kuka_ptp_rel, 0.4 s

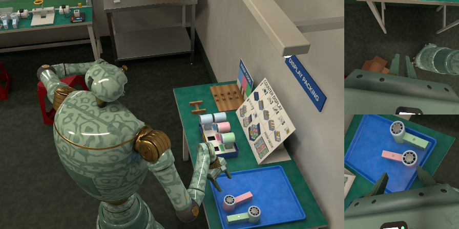R joints -12 34 1 125 57 -142 -19, 285 -453 128, 3 -52 -85, -99 9 -9, 76. L joints 65 71 -77 105 -108 67 -49, 454 316 213, 22 -37 -90, -87 -50 0, 14. Torso joints 422. Base. Camera -567 -765 1489, 57 41 -71, 56 -83 -2

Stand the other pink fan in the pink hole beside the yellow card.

R: PTP_REL {A1 -2.30, A2 2.77, A3 3.21, A4 -7.05, A5 1.47, A6 7.78, A7 -4.45}
